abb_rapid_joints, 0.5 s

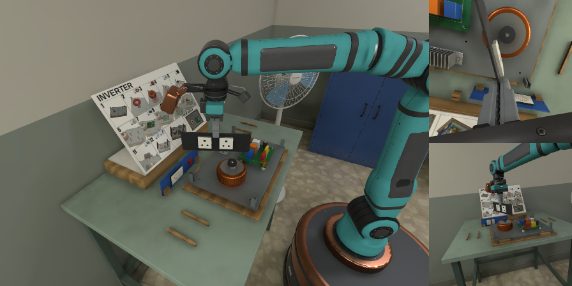R joints -45 3 90 0 87 0, 506 441 1020, 1 -1 -100, -71 71 -1, 2. Base. Camera 77 818 1385, 62 -53 -58, -66 -75 -1
MoveAbsJ [-44.9,2.7,90.5,-0.5,86.6,0.0], vmax, fine, tool0;
g_MoveTo 2.3;
Set_base [0.0,0.0,0.0];

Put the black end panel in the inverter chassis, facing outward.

MoveAbsJ [-53.6,1.5,95.5,0.0,82.8,32.9], vmax, fine, tool0;
g_MoveTo 0.3;
Set_base [0.0,0.2,0.0];
